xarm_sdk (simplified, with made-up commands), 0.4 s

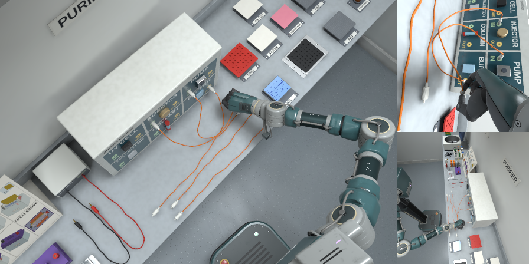R 614 -305 79, 66 -36 -66, 54 84 9, 3, tips 18 34 107, 18 58 109, 6 46 62, -10 43 55, -22 42 51. Base. Camera 292 161 1483, 20 -19 -96, -66 -76 1
arm.set_servo_cartesian([614.0, -305.3, 79.4, 172.3, 48.1, 141.3])
arm.set_gripper_position(27)
arm.move_thumb(17.6, 33.6, 106.7)
arm.move_index(18.2, 57.6, 108.6)
arm.move_middle(6.3, 45.8, 61.8)
arm.move_ring(-10.1, 43.0, 55.2)
arm.move_little(-22.3, 42.1, 50.5)
base.move(0.0, 0.0, 0.0)

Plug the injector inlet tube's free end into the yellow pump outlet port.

arm.set_servo_cartesian([608.9, -290.1, 145.8, 151.3, 43.7, 146.2])
arm.set_gripper_position(2)
arm.move_thumb(21.0, 58.7, 89.7)
arm.move_index(24.2, 33.5, 90.6)
arm.move_middle(6.3, 45.9, 61.5)
arm.move_ring(-10.3, 43.0, 55.1)
arm.move_little(-21.9, 42.1, 50.5)
